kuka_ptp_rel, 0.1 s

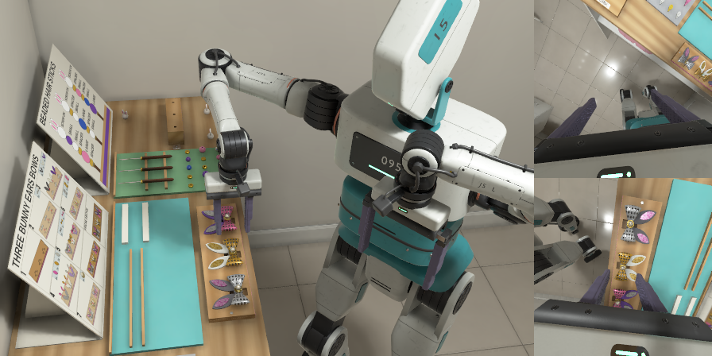R joints 100 84 -104 138 -92 87 5, 295 -315 115, 0 0 -100, 75 -66 0, 60. L joints 134 37 -98 108 129 -97 71, 347 136 358, 0 0 -100, 0 -100 0, 128. Torso joints 363. Base. Camera 1140 437 1235, -60 -47 -65, -64 77 4

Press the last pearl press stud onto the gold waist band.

R: PTP_REL {A1 0.39, A2 0.02, A3 0.53, A4 0.00, A5 0.71, A6 0.58, A7 -0.03}
